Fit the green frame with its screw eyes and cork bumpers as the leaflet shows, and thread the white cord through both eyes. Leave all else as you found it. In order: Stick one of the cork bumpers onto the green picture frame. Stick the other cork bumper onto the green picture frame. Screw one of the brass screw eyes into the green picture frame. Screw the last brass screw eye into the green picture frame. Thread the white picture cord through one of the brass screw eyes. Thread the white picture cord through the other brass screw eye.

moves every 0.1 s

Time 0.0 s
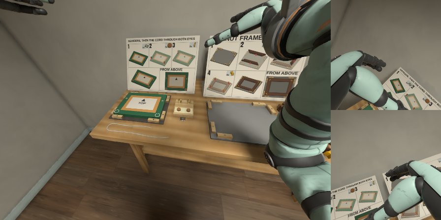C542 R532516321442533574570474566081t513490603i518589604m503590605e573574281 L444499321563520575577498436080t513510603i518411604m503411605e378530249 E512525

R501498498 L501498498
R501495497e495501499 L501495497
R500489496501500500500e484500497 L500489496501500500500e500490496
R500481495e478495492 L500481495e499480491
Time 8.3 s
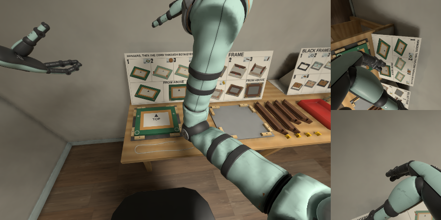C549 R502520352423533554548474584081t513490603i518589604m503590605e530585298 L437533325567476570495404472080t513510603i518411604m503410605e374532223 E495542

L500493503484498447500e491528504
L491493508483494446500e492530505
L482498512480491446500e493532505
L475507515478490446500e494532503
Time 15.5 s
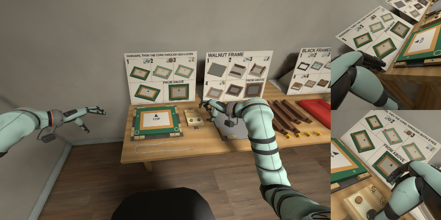C549 R549608335464592514462473589037t513505597i513572596m505537562e599620259 L426608320532594515448530420080t513510603i518411604m503410605e373582228 E495542

R496513501494518504500t500511490i500490492e481512493
R496514501493520504500t501511495i501490497e478513494
R495514502493521504500t500504499i500499499
R495514502493520504500t500507499i501493498m500500498
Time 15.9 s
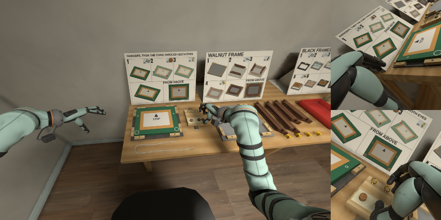C549 R547615336463592514492482598023t513515591i513564591m505537562e591626256 L426608320532594515448530420080t513510603i518411604m503410605e373582228 E495542

R496514501493520504500t500502500i500497500m500500501
R496515501493520504500m500500501
R496514502493520505500
R496513501494519504500t500502499i500496499m500500499
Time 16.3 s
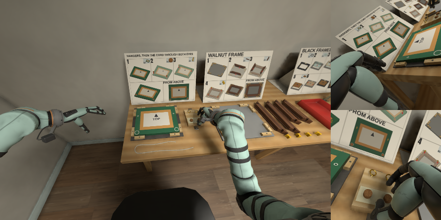C549 R545621337461591516523493597019t514517590i514560591m505537563e581629254 L426608320532594515448530420080t513510603i518411604m503410605e373582228 E495542

R496511501494517503500t501508498i502490497m500500497e488502500
R498508501496512502500t500501500i500499500m500500499e497500502
R499505500498507501500i499504501m500500501e496501501
R500503499498504501500e496501501
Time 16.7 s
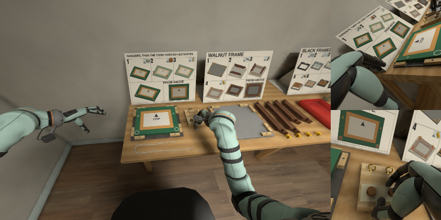C549 R544625337461591517539499592015t514520590i514558591m505537562e576630254 L426608320532594515448530420080t513510603i518411604m503410605e374582228 E495542

hold
hold
hold
R499500501
R496502503
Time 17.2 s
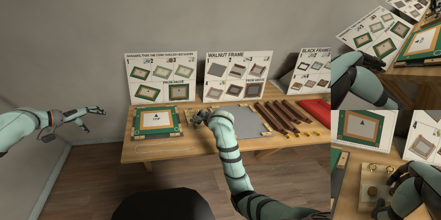C549 R543626338461591516539500592017t513519590i514560591m505537562e576630254 L426608320532594515448530420080t513510603i518411604m503410605e374582228 E495542

R493505505
R491507506e504498505
R493508505e507498504
R497507503
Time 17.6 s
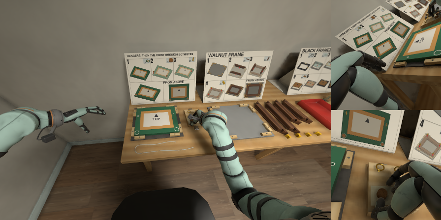C549 R540630340461591516539500592017t513519590i514560591m505537562e577630255 L426608320532594515448530420080t513510603i518411604m503410605e374582228 E495542

R499505501
R500504499
hold
hold
hold
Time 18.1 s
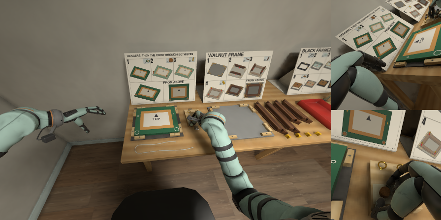C549 R539631341461591517539500592017t514519590i514560591m505537562e577630255 L426608320532594515448530420080t513510603i518411604m503410605e374582228 E495542

Rt501504501i501496501
hold
Ri501495500
Rt500503500i500495500
Ri500495500
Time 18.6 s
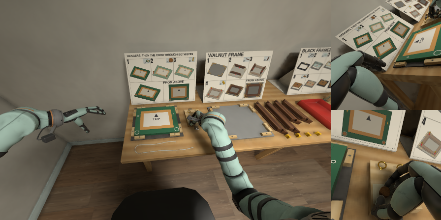C549 R539631341461591517539500592011t515523591i515555592m505537562e577630255 L426608320532594515448530420080t513510603i518411604m503410605e374582228 E495542

Ri500495500
Rt499502500i500497500
Rt500503500i500501500
Rt500504500i500501500
Rt499499500i500499500
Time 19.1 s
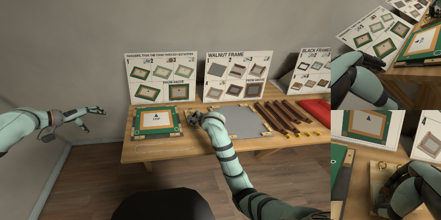C549 R539631341461591517539500592007t515525591i515553592m505537562e577630255 L426608320532594515448530420080t513510603i518411604m503410605e374582228 E495542

Rt500501499i501495499m500500499
Rt500501499i501494498m500500497
Rt500502499
Rt500503499m500500497
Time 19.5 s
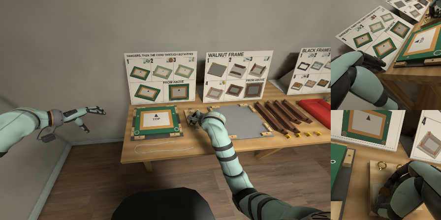C549 R539631341461591517539500592007t515525590i515552592m505537560e577630255 L426608320532594515448530420080t513510603i518411604m503410605e373582227 E495542

Rm500500497
hold
Rm500500497
R501498499
R501496499
R498493498t500502499m500501498
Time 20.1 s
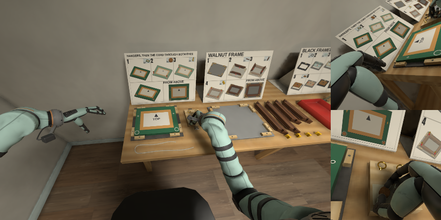C549 R539631341461591516539500592007t515525590i515551592m505537556e577630255 L426608319532594515448530420080t513510603i518411604m503410605e374582227 E495542

R493489497500499500500t500501499i500497499m500500499
R484485495500498500500m500500501e494498509
R474484492501496500500e496496513
R465486490500495500500m500500502e497495515
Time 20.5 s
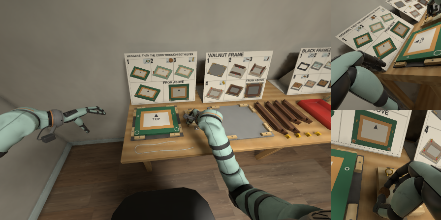C549 R532626339461591516536499593007t515525590i515551592m505537556e575629259 L426608320532594515448530420080t513510603i518411604m503410605e374582228 E495542

R458490488500494501500e494495517
R453494486500493501500e494494518
R451497485500493500500t500502499e493493521
R450498486500492500500t500503499i501496498e489491522
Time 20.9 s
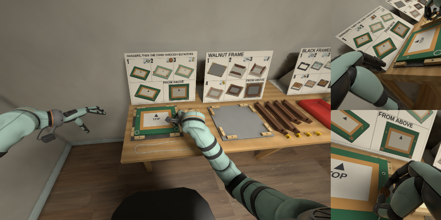C549 R512623333460591512528499596007t515525590i515551592m505537557e572626267 L426608320532594515448530420080t513510603i518411604m503410605e374582228 E495542

R449498486500492501500m500500499e487489523
R449498485499492501500t500504499i501495498m500500498e485487525
R449499485499492501500e486483530
R451500486500493501500e487478533
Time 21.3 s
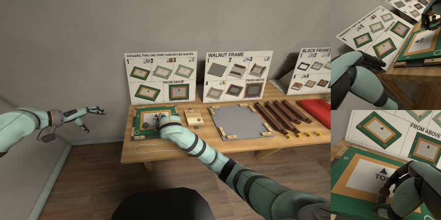C549 R489623326459591507516500599007t515525590i515551592m505537555e565621277 L426608320532594515448530420080t513510603i518411604m503410605e374582228 E495542

R455502487500493501500e487475533
R461505489500494501500e486478526
R469507491499495501500e485487514
R478506493499496501500e487494505
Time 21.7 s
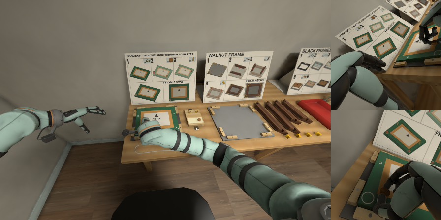C549 R473626321458591505509499600007t515525590i515551592m505537555e558612287 L426608319532594515448530420080t513510603i518411604m503410605e374582227 E495542

R487503495
R494501497t500503499i500496498
R498500498500499500500t500502499i500497499
Rm500500501
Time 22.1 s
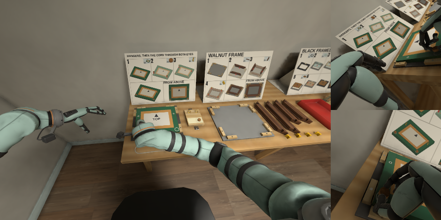C549 R467628320458591503506500600007t515525590i515551592m505537555e555612288 L426608320532594515448530420080t513510603i518411604m503410605e374582228 E495542

Rm500500502
hold
hold
R501500499
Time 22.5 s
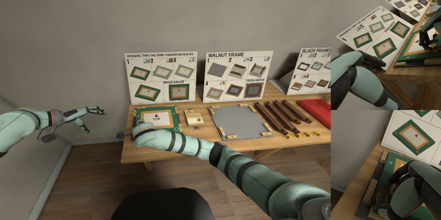C549 R467628320458591502506500600007t515525590i515551592m505537557e555612288 L426608320532594515448530420080t513510603i518411604m503410605e374582228 E495542

R501502499
R501504499
R501505499
R501504499
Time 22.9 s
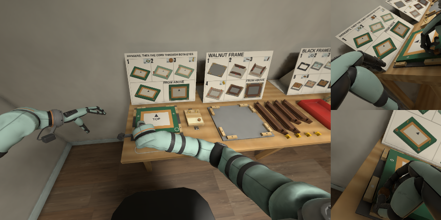C549 R467630320458591502506500600007t515525590i515551592m505537557e556612287 L426608320532594515448530420080t513510603i518411604m503410605e374582228 E495542

R501502499
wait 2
Rt500501500i500498499
Rt500500501i500499500
Rt500499500i500501500
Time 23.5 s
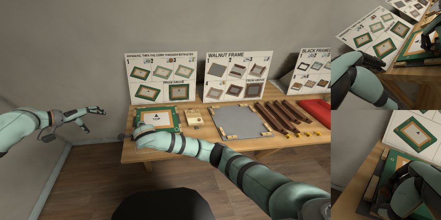C549 R467631320458591503506500600007t515525590i515551592m505537557e556613287 L426608320532594515448530420080t513510603i518411604m503410605e374582228 E495542

Rt500498500i500502500
Rt500497500i500503500
Rt499496500i499504500
Rt499494501i499507500m500500502
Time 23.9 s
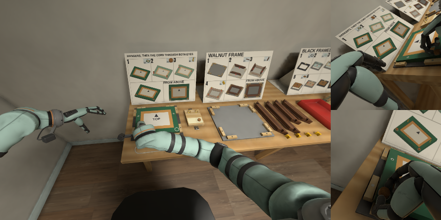C549 R467631320458591503506500600010t515523590i515553591m505537557e556613287 L426608320532594515448530420080t513510603i518411604m503410605e374582228 E495542

Ri499508500m500500504
Rt499495500m500500504
Rt499500500i499505501m500500503
R501498499t500502500m500500502
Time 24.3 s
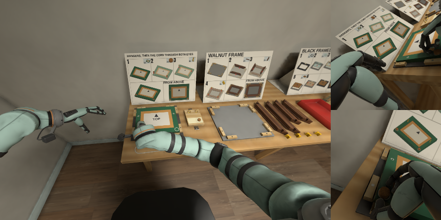C549 R467631320458591503506500600018t514518590i514560591m505537561e556613287 L426608320532594515448530420080t513510603i518411604m503410605e374582228 E495542

R501495500t500503500
R501492499
R501489496i500498500m500500501
R501491492i500497500
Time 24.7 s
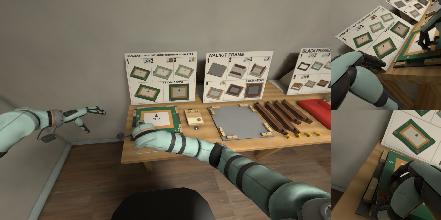C549 R468628319458591503506500600016t514520590i514561592m505537562e555613287 L426608319532594515448530420080t513510603i518411604m503410605e374582227 E495542

R500495488e498502498
R500499488i500498500
R500502492
R501504496
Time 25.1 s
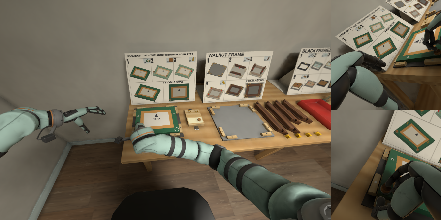C549 R467628315458591503506500600015t514520590i514558592m505537563e555614285 L426608320532594515448530420080t513510603i518411604m503410605e374582228 E495542

R501505498
R501504499
hold
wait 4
R501501499t500498500i499503502
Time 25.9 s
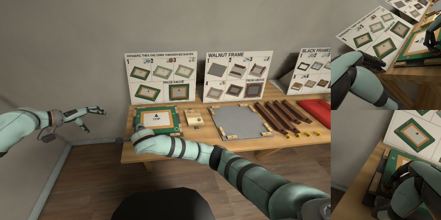C549 R467629315458591503506499600015t514520590i514558590m505537563e555614285 L426608320532594515448530420080t513510603i518411604m503410605e374582228 E495542

R502498499
R507493500500501501500i499504503
R514488502500502501500i499504502
R525485505500503500500i500501500e514500501
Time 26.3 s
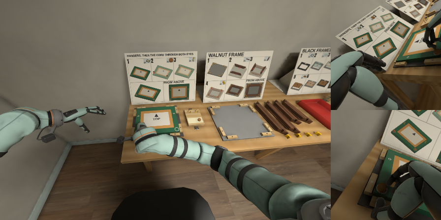C549 R470626315458590503507500600018t514519590i513562593m505537563e557615285 L426608320532594515448530420080t513510603i518411604m503410605e374582228 E495542

R535485507500504500500i500499499
R544489510500505500500
R549493512500505500500e536502496
R552496513500506500500e541499495
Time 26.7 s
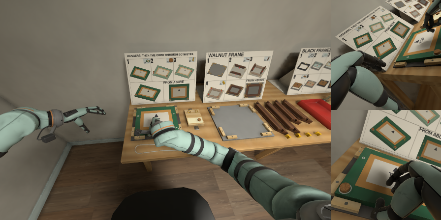C549 R488622320458590506513500599018t514518590i514561592m505537563e570616284 L426608320532594515448531420080t513510603i518411604m503410605e374582228 E495542

R554499513500506500500e543497492
R555499512500506499500e544495490
R555499512500507499500e544492488
R555499513500507500500e543490486
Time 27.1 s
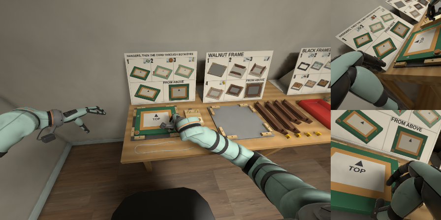C549 R511622327459590510523500597018t514518590i514561592m505537563e589614279 L426608320532594515448531420080t513510603i518411604m503410605e374582227 E495542

R555499513500506500500e543487485
R554500513500506500500e541485483
R553500513500506500500
R552501512500506499500
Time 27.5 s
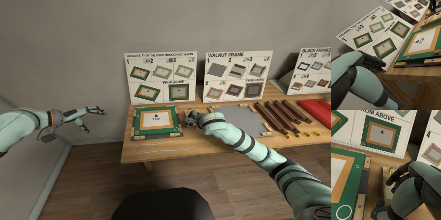C549 R534622333459590513531500595018t514518590i514561592m505537563e608608272 L426608320532594515448530420080t513510603i518411604m503410605e373582227 E495542

R548503511500506499500
R539505509500505500500
R530506507500504500500
R520505504
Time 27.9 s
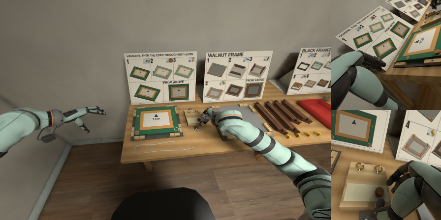C549 R552625338460590516538501592018t514518590i514561592m505537563e618602264 L426608320532594515448530420080t513510603i518411604m503410605e373583228 E495542

R512503502
R506501500501501500500
hold
hold
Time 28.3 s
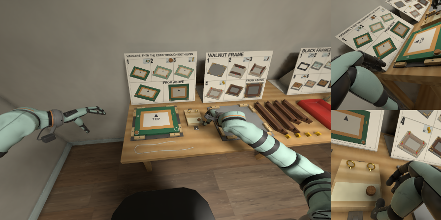C549 R555626339460590517539500592018t514518590i514561592m505537563e619602262 L426608320532594515448530420080t513510603i518411604m503410605e373583228 E495542

hold
R498500501
R495502503
R492504505
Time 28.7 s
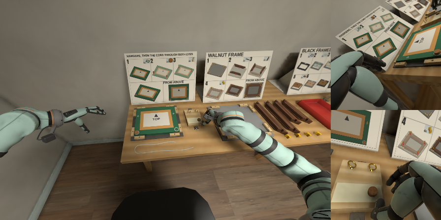C549 R554627340460590517539500592018t514518590i514561592m505537563e618603263 L426608320532594515448530420080t513510603i518411604m503410605e373582228 E495542

R490506506
R492507505
R495507503
R498506500500500500500
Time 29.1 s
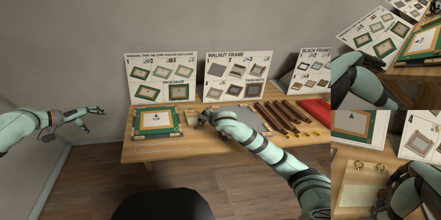C549 R550630342461590517539500592018t514518590i514561592m505537563e614605265 L426608320532594515448530420080t513510603i518411604m503410605e373582227 E495542

R500503499
R501501499
hold
hold
Rt501505500i501495500
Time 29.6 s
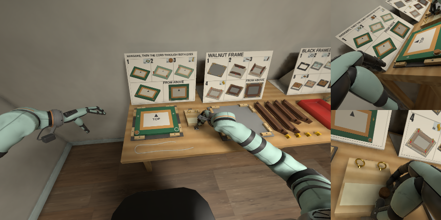C549 R550631342461590517539500592018t514518590i514560592m505537563e614606265 L426608320532594515448530420080t513510603i518411604m503410605e373583228 E495542

hold
Ri501495500
Ri500495500
Ri500495500
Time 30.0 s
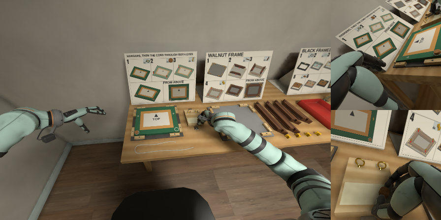C549 R550631342461590517539500592010t515523590i515554591m505537563e614606265 L426608320532594515448530420080t513510603i518411604m503410605e373583228 E495542

Rt499502500i500495500
Rt500503500i501495500
Rt500503500i500501500
Rt499500500i500499500
Rt499502499i500497498m500500498
Rt500502499i501495498m500500497
Rt500503499i501495498
Rm500500497
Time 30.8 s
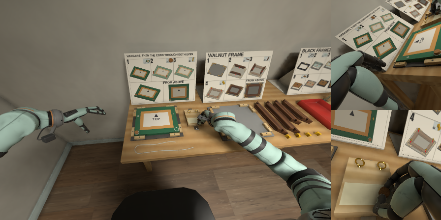C549 R550631342461590517539500592007t515525590i515551592m505537560e614606265 L426608320532594515448530420080t513510603i518411604m503410605e373583228 E495542

Rm500500497
hold
Rm500500497
hold
R500498499m500500498
R500497499m500500498
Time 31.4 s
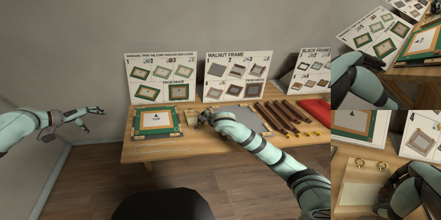C549 R550631342461590517539500592007t515525590i515551592m505537555e614606265 L426608320532594515448530420080t513510603i518411604m503410605e373582227 E495542

R497493498t500502499
R493488496t500501499i500497499m500501500
R487486492500499500500m500500502e496499509
R479485489500498500500
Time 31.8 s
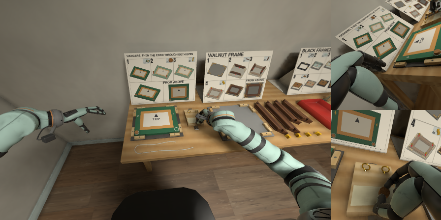C549 R546627340461590516539500592007t515525590i515551592m505537555e613606267 L426608320532594515448530420080t513510603i518411604m503410605e373582228 E495542

R471487485500497500500
R464490482500497499500
R461495481500497499500
R461500481500497500500
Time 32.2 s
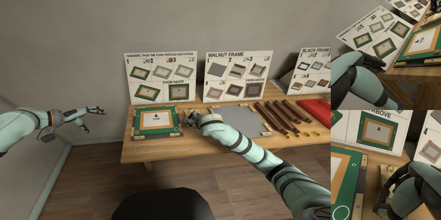C549 R530624332461591515535500594007t515525590i515551592m505537556e604611272 L426608319532594515448530420080t513510603i518411604m503410605e373582227 E495542

R465504483500497500500e475512507
R473507486
R482506490499498500500
R489504493
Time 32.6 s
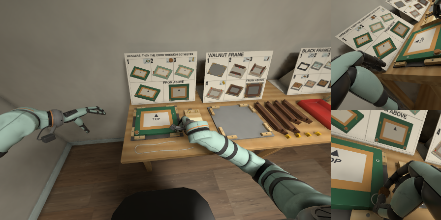C549 R519627327461591513532500595007t515525590i515551592m505537556e594616273 L426608320532594515448530420080t513510603i518411604m503410605e374582228 E495542

R495502496
hold
R500499499
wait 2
R501500499
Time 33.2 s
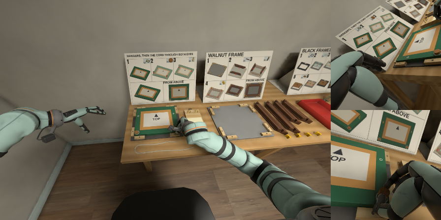C549 R518628326461591513531500595007t515525590i515551592m505537556e593616273 L426608320532594515448530420080t513510603i518411604m503410605e374582228 E495542

R501502499
R502504498
R502505498
R501504499
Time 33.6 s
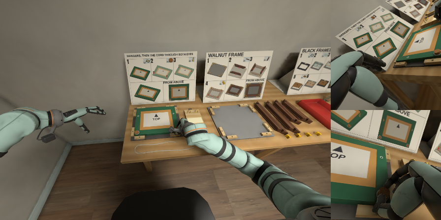C549 R518630326461591513531500595007t515525590i515551592m505537556e594617272 L426608320532594515448530420080t513510603i518411604m503410605e374582228 E495542

R501502499
hold
R501500499
hold
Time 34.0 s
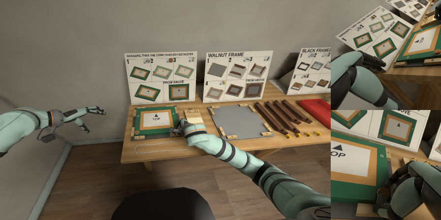C549 R518631326461591513531500595007t515525590i515551592m505537556e594617272 L426608320532594515448530420080t513510603i518411604m503410605e374582228 E495542

hold
Ri500498499
Rt499500500i500499500
Rt500499500i500501500
Rt500498500i500502500
Rt500497500i500503500
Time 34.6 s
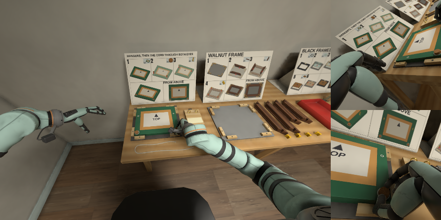C549 R518631326461591513531500595008t515524590i515552591m505537556e594617272 L426608320532594515448530420080t513510603i518411604m503410605e374582228 E495542

Rt499496500i499504500
Rt499495500i499505500
Rt499495501i499505501
Ri499505501
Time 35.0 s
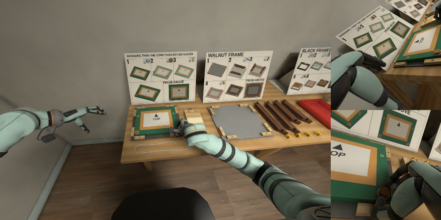C549 R518631326461591513531500595015t514519590i514556591m505537556e594617272 L426608320532594515448530420080t513510603i518411604m503410605e374582228 E495542

Rt500500501
R501498500t500502500
R501495500
R500493498t500502499
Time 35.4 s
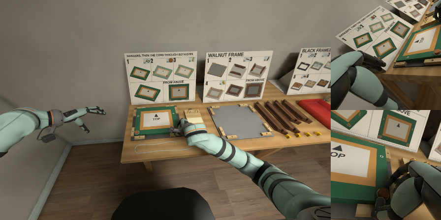C549 R518630326461591513531500595016t514520591i514559592m505537556e594617272 L426608320532594515448530420080t513510603i518411604m503410605e374582228 E495542

R499490496m500500502
R498491493i500499500m500500504
R497495489m500500505e497502499
R497499489
